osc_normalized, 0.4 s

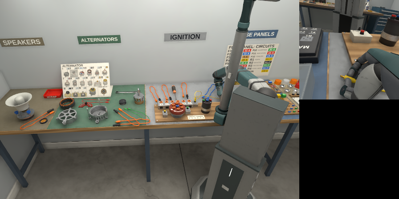R 405 339 856, 12 -51 -85, -97 -24 0, 0, tips 18 36 106, 19 56 107, 7 44 69. Base. Camera -1050 -174 1895, 58 57 -58, 68 -73 -2

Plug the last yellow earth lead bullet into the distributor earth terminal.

[-0.044, 0.148, 0.343, 0.178, -0.300, -0.066, 1.00, -0.008, -0.057, 0.036, -0.012, 0.045, 0.033, 0.000, 0.001, -0.027, 0.000, 0.000, 0.000]
